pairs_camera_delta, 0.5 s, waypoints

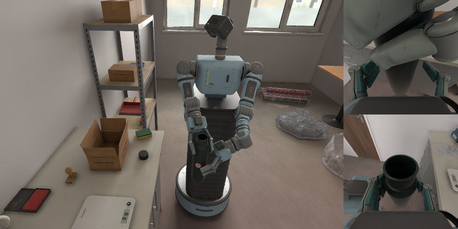R 130 150 850, 14 88 -46, -99 8 -14, 63. L 120 217 903, -90 43 1, -24 -51 83, 105. Camera 1695, 0 -85 -53

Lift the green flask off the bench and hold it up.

R: position x=+0 y=-2 z=+0 rotation rx=-0.1 ry=+0.0 rz=+0.0 grip=-23 | L: position x=+0 y=-1 z=+0 rotation rx=+0.0 ry=+0.0 rz=+0.1 grip=-40
